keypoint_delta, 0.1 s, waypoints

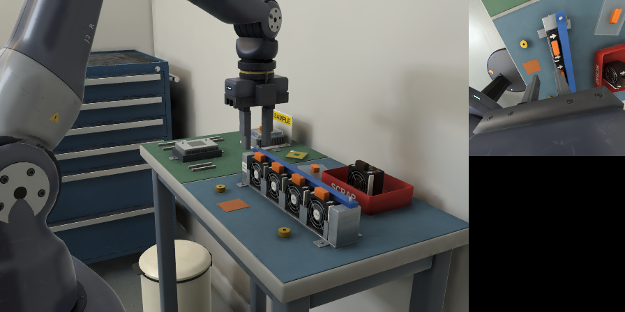R 41 262 857, 0 100 -1, 90 0 44, 32. Base. Camera 382, 0 32 95, 100 0 0

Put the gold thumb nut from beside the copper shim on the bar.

R442514529499500499499501499 B500500500
